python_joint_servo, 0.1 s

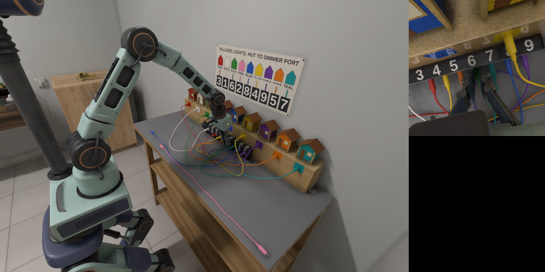R joints -7 31 -9 101 11 28 -12, 622 2 51, 34 1 -94, 5 -100 1, 11. Torso joints 281. Base. Camera 51 -600 598, 49 69 -53, 82 -57 2
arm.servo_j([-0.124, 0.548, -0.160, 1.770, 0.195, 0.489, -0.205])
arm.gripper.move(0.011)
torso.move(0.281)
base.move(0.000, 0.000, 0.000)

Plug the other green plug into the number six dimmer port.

arm.servo_j([-0.124, 0.544, -0.160, 1.774, 0.195, 0.489, -0.206])
arm.gripper.move(0.021)
